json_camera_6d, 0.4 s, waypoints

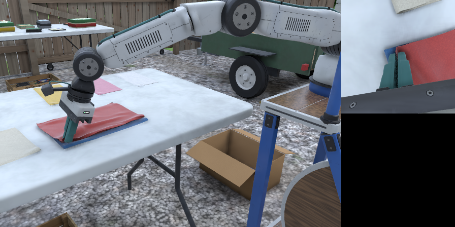R -294 68 822, -34 89 29, -64 -45 63, 3. Camera 1159, 2 -92 -40
{"arm": {"position": [-0.294, 0.068, 0.822], "rotation": [-0.689, -0.033, -0.724, -0.638, -0.446, 0.628], "gripper": 0.003}}

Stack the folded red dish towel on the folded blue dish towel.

{"arm": {"position": [-0.294, 0.068, 0.822], "rotation": [-0.689, -0.033, -0.724, -0.638, -0.446, 0.628], "gripper": 0.016}}
